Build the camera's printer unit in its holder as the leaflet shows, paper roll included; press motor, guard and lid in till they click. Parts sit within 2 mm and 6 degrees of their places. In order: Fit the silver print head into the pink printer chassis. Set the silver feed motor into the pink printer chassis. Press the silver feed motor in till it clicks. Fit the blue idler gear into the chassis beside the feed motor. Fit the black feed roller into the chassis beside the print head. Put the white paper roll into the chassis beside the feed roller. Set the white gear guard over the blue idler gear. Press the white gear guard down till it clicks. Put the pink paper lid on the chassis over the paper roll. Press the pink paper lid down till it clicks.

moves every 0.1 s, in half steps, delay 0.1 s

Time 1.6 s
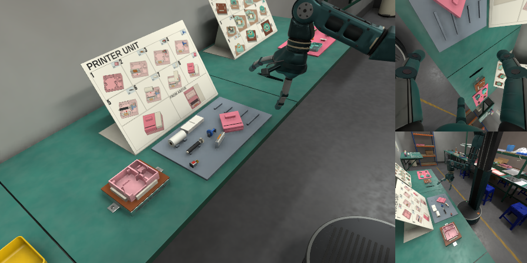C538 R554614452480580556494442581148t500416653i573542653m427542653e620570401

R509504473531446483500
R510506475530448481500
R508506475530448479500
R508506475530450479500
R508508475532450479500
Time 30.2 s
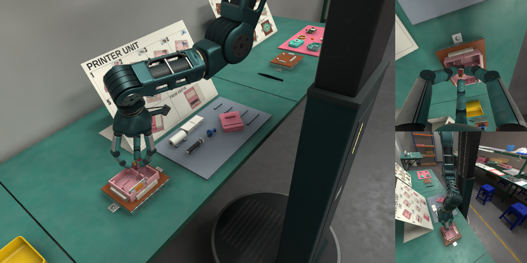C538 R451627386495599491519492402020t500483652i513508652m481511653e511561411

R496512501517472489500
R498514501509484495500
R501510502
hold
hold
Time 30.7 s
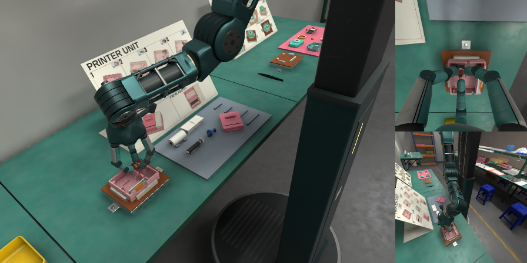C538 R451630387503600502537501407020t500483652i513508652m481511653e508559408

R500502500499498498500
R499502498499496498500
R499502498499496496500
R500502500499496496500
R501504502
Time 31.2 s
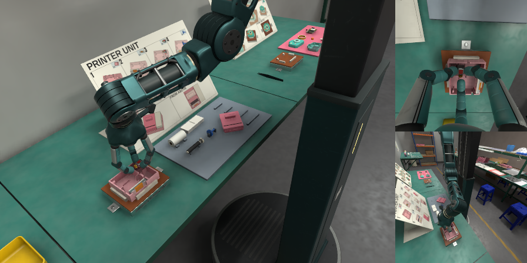C538 R451631387505600501539500408020t500483652i513508652m481511653e507558408

R501506502
R500506500
R499506498
R502508499
R503508501
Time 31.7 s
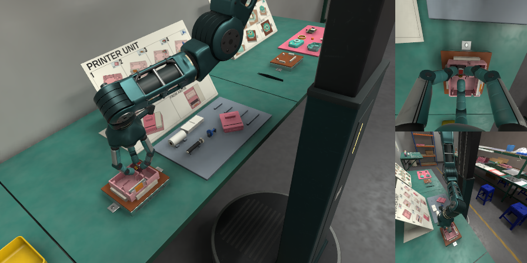C538 R451632387505600501540499408020t500483652i513508652m481511653e507558407

R501504502
hold
hold
hold
Rt500493500i508505500
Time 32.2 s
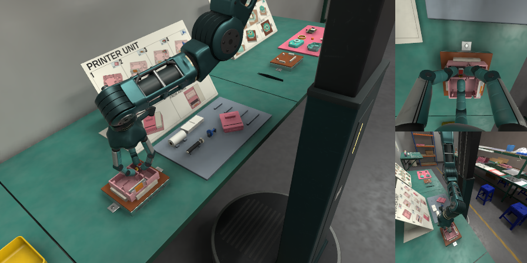C538 R451633387505600501540499408020t500483652i513508652m481511653e507558407

Rt500490500i507504499
Rt500488500i507504499
Rt500496500i504502500
R500500500t500500501i500500501
Rt500506502
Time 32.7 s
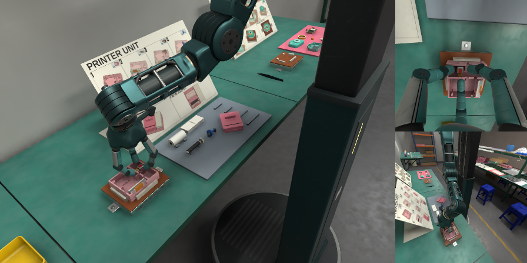C538 R451633387505600501540499408030t500475651i520512652m481511653e507558407

Rt500510502i497498502
Rt500508501i496498502
Rt500501500i496498501
Rt500495499
Rt500492498i500500499
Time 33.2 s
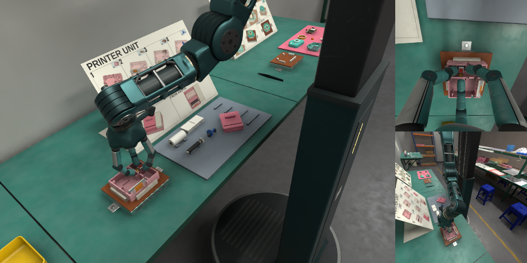C538 R451633387505600501540499408022t500483653i516509654m481511653e507558407

Rt500496499i502501499
R500498500t500504500i495497499m503498500
R500492500t500503501m505497500
R501486502t500504501i495497500
R503490503499498503500t500505500i495497499m505497499
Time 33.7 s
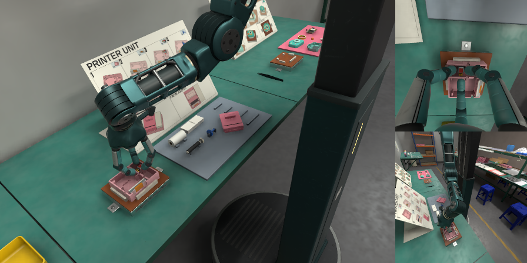C538 R451632387505600501540499408018t500481652i512507653m483510653e507559408

R505496507500498504500i495497500m505497500
R505498507498500505500t500506500m505497500
R505500507498500505500t500505500i496498500m504498500
R504500505500500504500t500505500i496498500m505497500
R503500503t500505500m505497500
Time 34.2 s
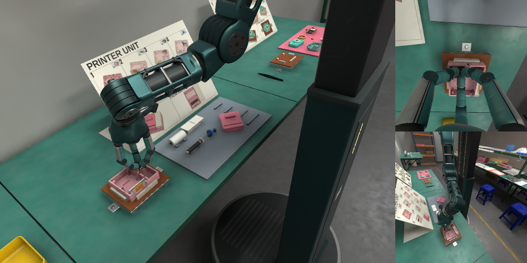C538 R452631388501600500540499408004t500488653i506504653m490506653e511562411

Rt500505500m505497500
R500502500t500506500m505497499
R500506500t500505497i493496496m507496496
R500508500t500505497m507496496
R500510500t500508495i489494493m511493493
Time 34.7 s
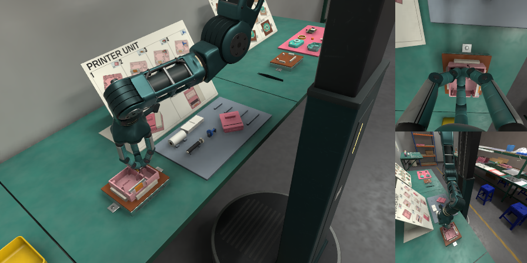C538 R452631389500600500540500408000t500492653i506504654m493504654e512562411

R498512501t500519489i477486483m524486483
R498516501500500500500t500527482i467481471m533481471
R501518502t500527482i467481471m533481471
R501516502i467481471
hold
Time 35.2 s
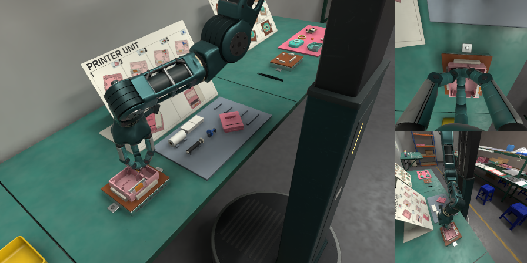C538 R452632389500600500540500408000t500494652i505503653m494503652e511561410

hold
R501496502t500522485i471483475m528484475
R503476503500498500500t500505493i489494489m511494489
R516458513495490510500t500487499i511506498m489506498
R537454531492480520500t500481500i520511500m481511500
R562470552491468529500t500481502
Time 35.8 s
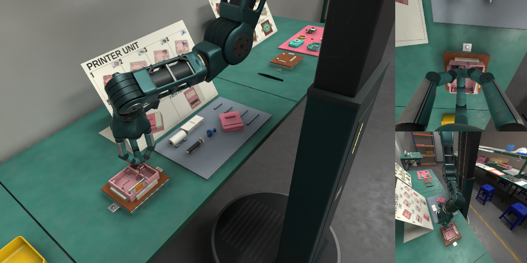C538 R454626390495600498545500411004t500488650i508505650m491505650e521567417

R580488567492458535500t500487502
R589500574497454531500t500495501i505503501m495503501
R587504575506452523500
R582508572517452511500
R581512570524454495500
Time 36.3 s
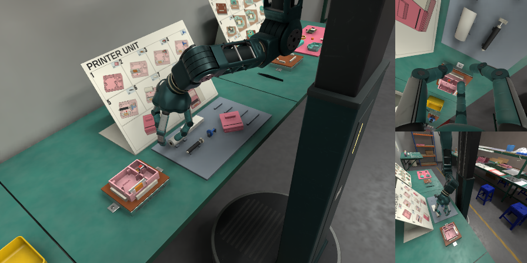C538 R475624408474596490575514435040t500472653i524514653m476514652e557570445

R578514567527456481500
R575516564529456468500
R567518561526460461500
R558520553522464460500
R544522537514474467500
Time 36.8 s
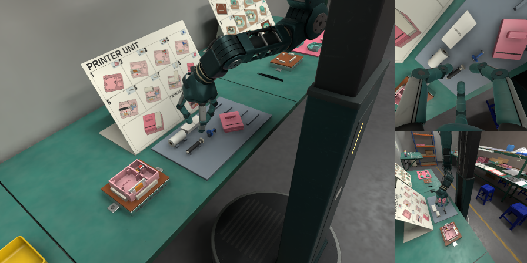C538 R495628426499600507596503472040t500472653i525514653m476514652e571567449

R525526523508484480500
R510520511505492490500
hold
R500500500
hold
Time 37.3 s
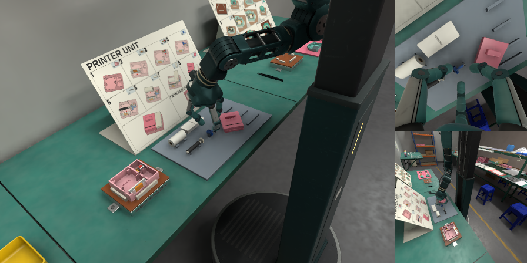C538 R501632430511598514598491483040t500472653i525514653m476514652e571567447

hold
R500508500
R500520500
R500528500
R500530500
R500526500
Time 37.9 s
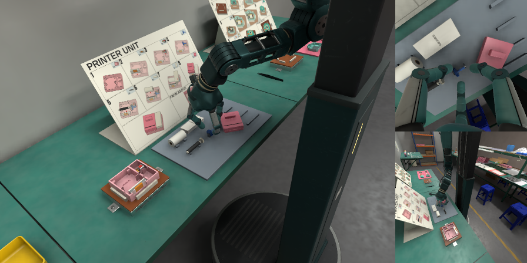C538 R501638430511598514598491483040t500472653i525514653m476514652e571567447

R500520500
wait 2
R500500500
hold
Rt500507500m505497500
Rt500510500m508495500
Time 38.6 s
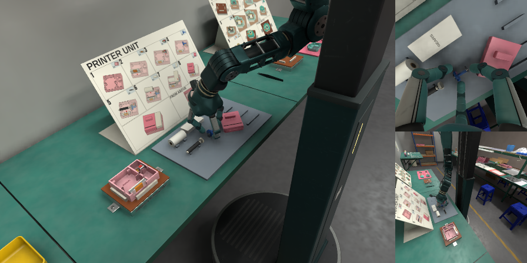C538 R501640430511598514598491483040t500472653i525514653m476514652e570567447

Rt500509500m508495500
hold
Rt500503500m504498500
Rt500504499m506497499
Rt500505498m508495498
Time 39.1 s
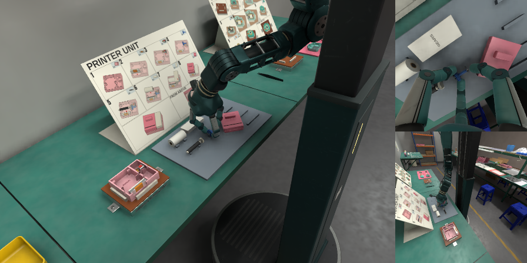C538 R501640430511598514598491483029t500481653i525514653m482510653e570567447

Rt500506498m510494497
Rt500507497m511494495
Rm512493494
hold
hold
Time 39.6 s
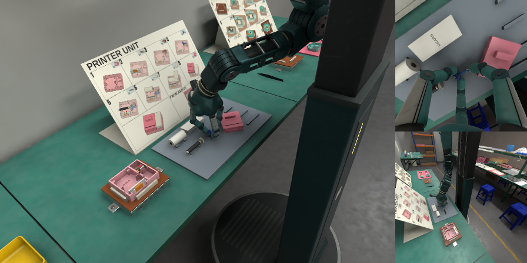C538 R501640430511598513598491483027t500482653i525514653m484509654e570567447

R500484500
R500466500
R493442494499500503500
R480430482498500507500
R456448456497500514500
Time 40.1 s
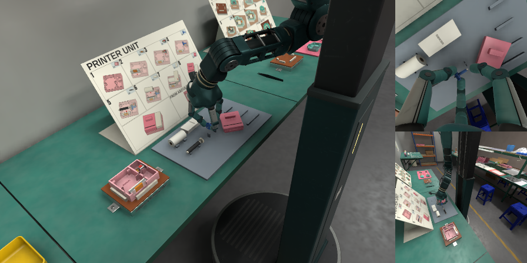C538 R499629429508599513598494483027t500481653i525514653m484509654e570567448

R433476433494500519500
R422492422492500520500
R420496421491500516500
R420498421
R420500423496500501500
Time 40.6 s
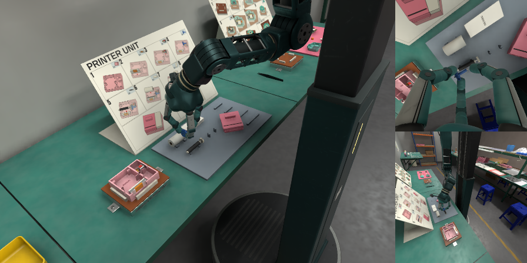C538 R479626409494600507598507483027t500481653i525514653m484509654e553571441

R420502423500500494500
R418502421503500486500
R420504423508500480500
R428508431510500479500
R450514450506500487500
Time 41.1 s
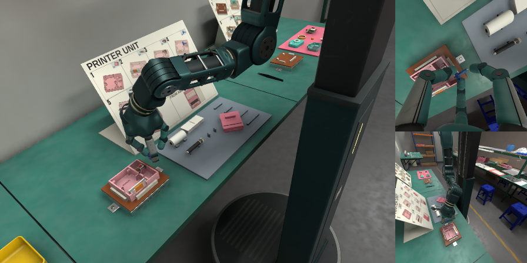C538 R458627388508599512598495483027t500481653i525514653m484509654e523568419

R473518474504500492500
R491514493
hold
hold
hold
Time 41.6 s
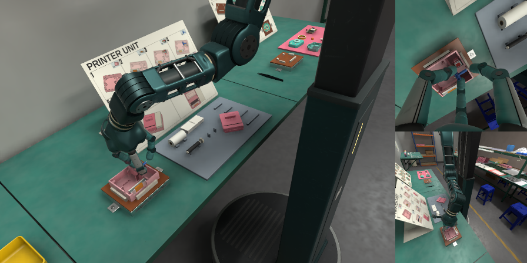C538 R454629385511598514598491482027t500481653i525514653m484509654e517565414

R499502498499502498500
R499504498
R500506500499502498500
R503508501
R502506499
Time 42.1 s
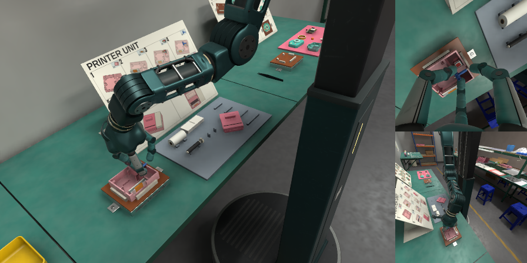C538 R454631385513598513598490481027t500481653i525514653m484509654e516564414

R500506500
hold
Rt500501500m501500499
Rt500501499m501499498
Rt500502499m502499497
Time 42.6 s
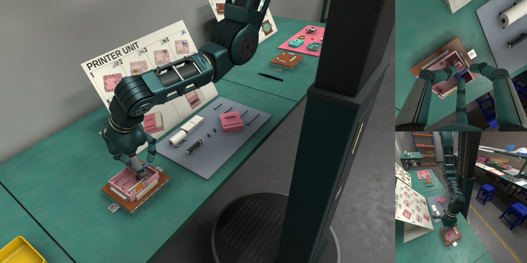C538 R454631385513598513598490481028t500482653i525514653m482510654e516564414

Rm504498496
Rt500503499m507496496
R498500501m509495496
hold
hold
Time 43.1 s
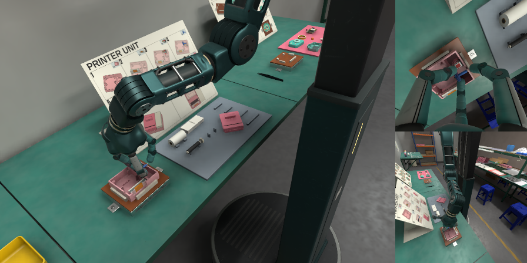C538 R454631385513598513598490481028t500481653i525514653m483510652e516564414

hold
hold
R500500500
hold
hold
Rt500490500m494503500
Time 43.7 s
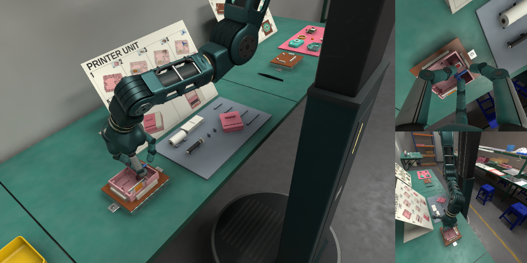C538 R454631385513598513598490481028t500481653i525514653m484509652e516564414

Rt500489499m492505500
Rt500490498m493504499
Rt500488499m496502500
R497500499t500491501m501499500
Rt500499503m503498501
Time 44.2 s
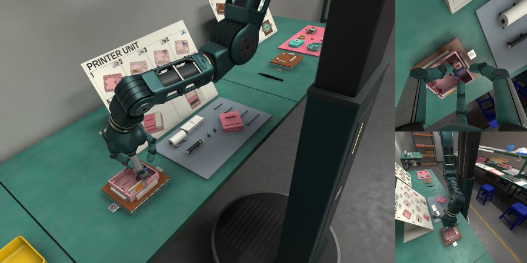C538 R454631385513598513598490481041t500469651i525514653m477513651e516564414

Rt500503503
hold
hold
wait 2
R503502501
hold
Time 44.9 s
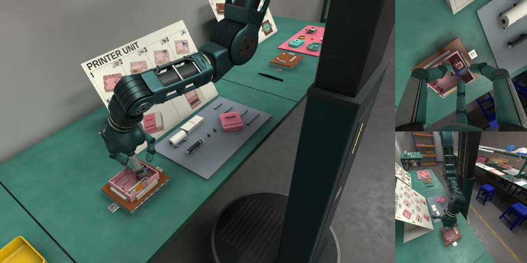C538 R454631385512598513598490481038t500470654i525514653m480512652e516564414

hold
R503486501
R506470504499502498500t500501500
R516462513497508499500
R532468529496514500500
R547486542494520500500
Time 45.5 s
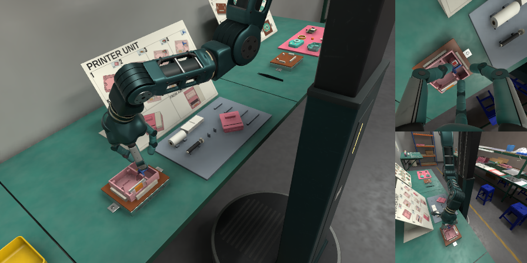C538 R457624388513599510597490476037t500471654i525514653m480512652e520566417

R560504553492526501500
R566514557492530501500
R566516557491530499500
R565516555491530499500
R565516555492528501500
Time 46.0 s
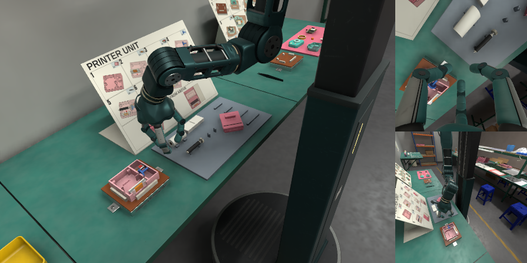C538 R475627402514599498587487452037t500471654i525514653m480512652e538572430

R562518552494528500500
R556522548494526500500
R540524534496518500500
R522522520497508499500
R509514507
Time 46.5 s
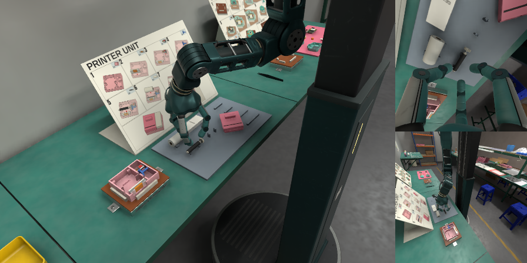C538 R487632413512599490577485438037t500471654i525514653m480512652e551572439

R503506501500502500500
R499500498
hold
hold
hold
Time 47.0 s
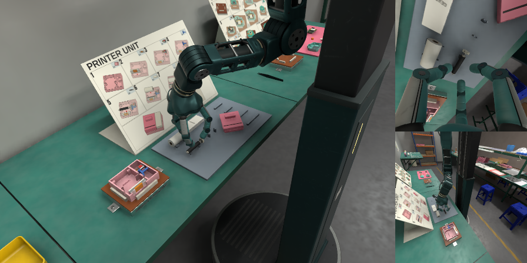C538 R487633413512599490576485437037t500471654i525514653m480512652e552572439

R500508500t500508499i495497500m502499501
R500518500
R501520502
R498518501t500503499i497498499m503498499
R500520500t500501500i498499500m500500499
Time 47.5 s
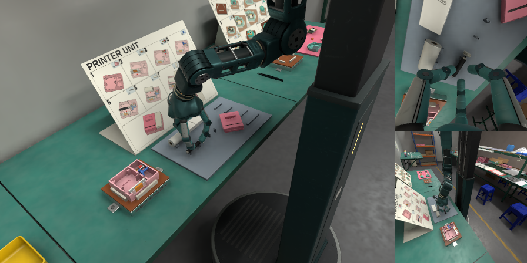C538 R487637413512599490576484437027t500479653i520511653m482510653e552572439

R500518500
R500516500m499501500
R500514500
R500510500
hold
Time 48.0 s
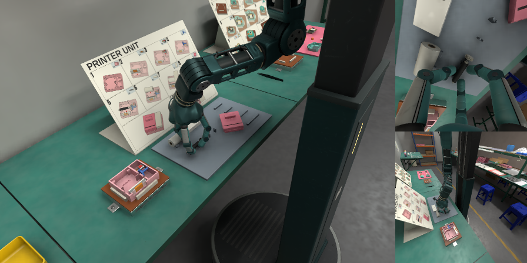C538 R487641413512599490576485437026t500479653i519511653m482511652e551572438

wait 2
Rt500505500i495497500m505497501
hold
Rm504498500
Ri496498499m504497499
Rt500503499i495497499m506497498
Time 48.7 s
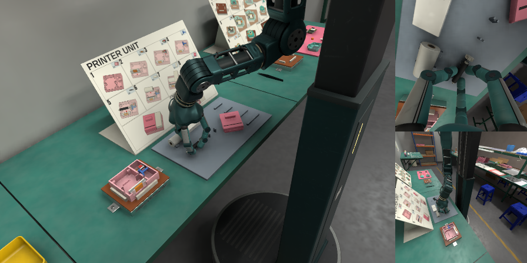C538 R487641413512599490576485437019t500483653i515509653m484509653e551572438

Rt500504498i494497498m507496497
Rt500506497i494497497m507496496
Rt500507497
Ri496498497m504498497
hold
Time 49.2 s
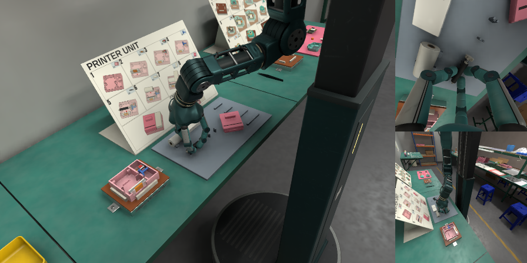C538 R487641413512599490576485437014t500483653i513507652m488507652e551572438

hold
R500484500
R500464500
R497440492496500501500
R495428481493498505500
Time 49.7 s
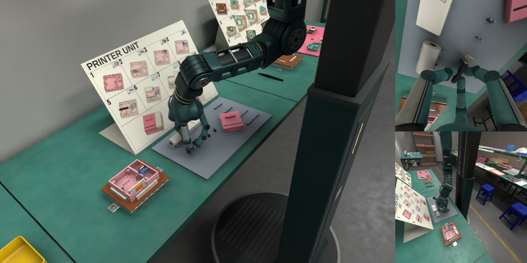C538 R487636413512599490576485437014t500483653i513507652m488507651e552572439

R487444447485498512500
R478472417475498518500
R462488403471496513500
R450494403472494504500
R433498412478494491500
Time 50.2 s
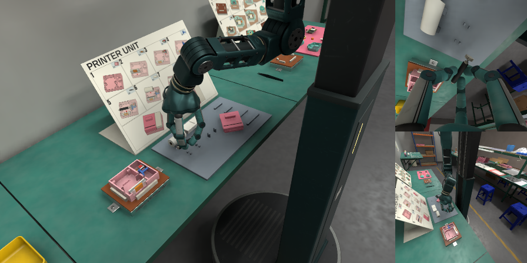C538 R481625394502596472579481442014t500483653i513507652m488507651e546572436

R419502425486494480500
R410504441495494470500
R413506455501496463500
R424506466505498466500
R436506477506498470500
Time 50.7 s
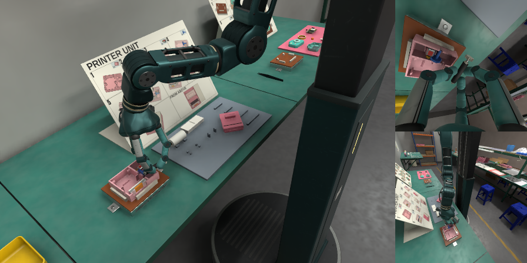C538 R459626376526590465574458448014t500483653i513507652m488507651e512564417

R451510484504500477500
R469518492505500485500
R486518497504500492500
R496510500
hold
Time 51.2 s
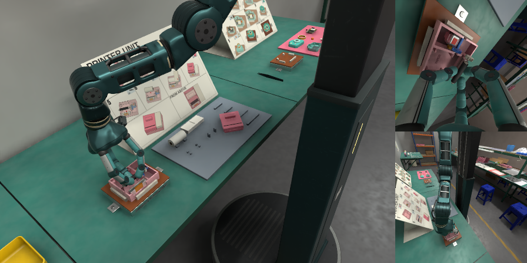C538 R450629373541586468567448447014t500483653i513507652m488507651e495552410

hold
hold
hold
hold
R500502500
R502506499
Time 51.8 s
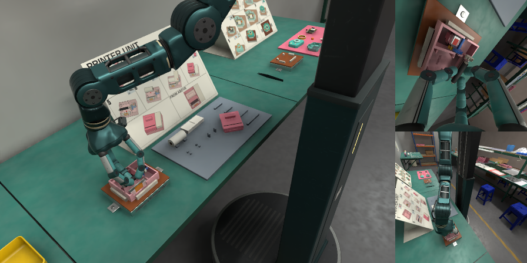C538 R450630373541586469567449446014t500483653i513507652m488507651e495552410

R500508500
R500510500
R500510500
hold
hold
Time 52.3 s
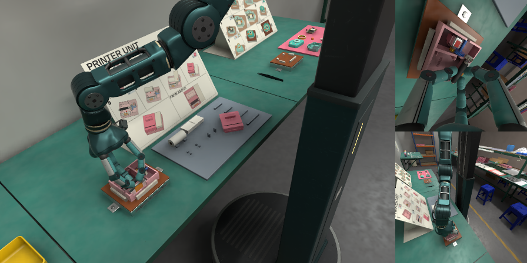C538 R451632373541586469567449446014t500483653i513507652m488507651e494551410

hold
Rt500490500i508504500m492504500
Rt500489499i507504499m493504499
Rt500491497i507504499m493504499
Rt500497499i503502500m497502500
